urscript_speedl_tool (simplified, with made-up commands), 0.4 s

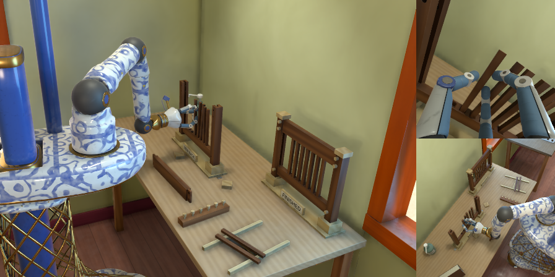R -32 739 1767, 81 0 58, 58 -5 -81, 28, tips 0 -22 147, 19 11 146, -19 11 146. Base. Camera 1635, 2 44 90, 100 -4 0

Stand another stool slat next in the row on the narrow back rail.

speedl(in_tool([0.000, 0.004, -0.039, -0.01, -0.01, 0.01]), a=5)
rq_move(204)
set_thumb([0.000, 0.000, 0.000])
set_index([0.000, 0.000, 0.000])
set_middle([0.000, 0.000, 0.000])
set_base([0.000, 0.000, 0.000])
